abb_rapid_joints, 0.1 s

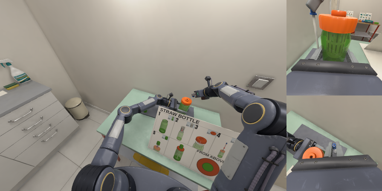R joints -8 36 -23 74 32 37 120, 685 -240 200, 61 30 -73, 45 -90 0, 11. L joints 5 94 62 41 -4 55 86, 623 -192 92, -7 -98 -17, -100 7 0, 70. Torso joints 514. Base. Camera 56 18 686, 73 17 -67, 23 -97 0
T_ROB_R: MoveAbsJ [-8.3,36.4,-23.0,74.1,32.4,37.2,120.4], vmax, fine, tool0;
T_ROB_R: g_MoveTo 11.4;
T_ROB_L: MoveAbsJ [4.8,94.2,62.3,41.4,-3.8,54.7,85.8], vmax, fine, tool0;
T_ROB_L: g_MoveTo 69.8;
Set_torso [514.5];
Set_base [0.0,0.0,0.0];

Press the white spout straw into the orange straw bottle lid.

T_ROB_R: MoveAbsJ [-9.5,35.6,-24.2,72.9,31.4,39.1,122.2], vmax, fine, tool0;
T_ROB_R: g_MoveTo 0.2;
T_ROB_L: MoveAbsJ [4.8,94.1,62.3,41.5,-3.8,54.7,85.7], vmax, fine, tool0;
T_ROB_L: g_MoveTo 60.4;
